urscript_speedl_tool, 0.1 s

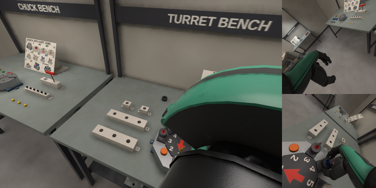R 162 556 463, 2 100 -1, -92 2 39, 35, tips 15 21 124, 24 71 125, 6 70 125, -10 42 56, -22 42 51. L -607 230 -119, 0 100 -1, 79 -1 -62, 43, tips 15 -17 125, 24 -76 125, 6 -76 125, -10 -41 66, -22 -39 59. Base. Head -51 38. Camera 678, 0 62 79, 100 0 0

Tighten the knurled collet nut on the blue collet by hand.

speedl(in_tool([0.000, 0.000, 0.000, -0.02, -0.05, -0.42]), a=5) # right
rq_move(158) # right
set_thumb([0.000, 0.000, 0.000]) # right
set_index([0.000, 0.000, 0.000]) # right
set_middle([0.000, 0.000, 0.000]) # right
set_ring([0.000, 0.000, 0.000]) # right
set_little([0.000, 0.000, 0.000]) # right
speedl(in_tool([0.000, 0.000, 0.000, 0.00, 0.00, 0.00]), a=5) # left
rq_move(140) # left
set_thumb([0.000, 0.000, 0.000]) # left
set_index([0.000, 0.000, 0.000]) # left
set_middle([0.000, 0.000, 0.000]) # left
set_ring([0.000, 0.000, 0.000]) # left
set_little([0.000, 0.000, 0.000]) # left
set_base([0.000, 0.000, 0.00])
set_head([0.00, 0.00])
